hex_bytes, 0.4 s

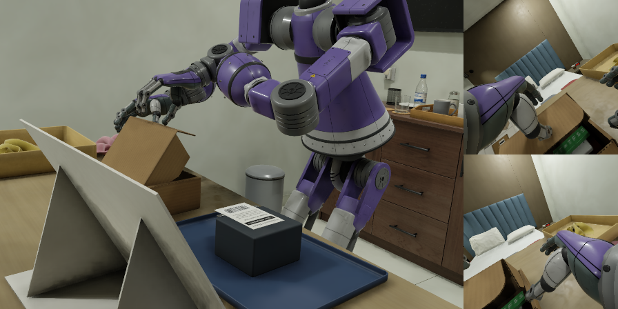R -249 265 1298, -18 55 -81, -98 -10 15, 87, tips 15 -5 125, 21 98 126, 4 98 126, -12 97 122. L -182 210 1176, -38 90 -22, 78 44 45, 56, tips 15 -12 124, 21 -82 125, 4 -82 125, -12 -82 122. Base. Camera 417, 1 25 97, 100 -4 0

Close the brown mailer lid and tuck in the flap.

86793C8A9A475C362900F8008008007FF8197F48008008008008008008028068047DA7FA8046987F680680D800800800800800800800800800800800800
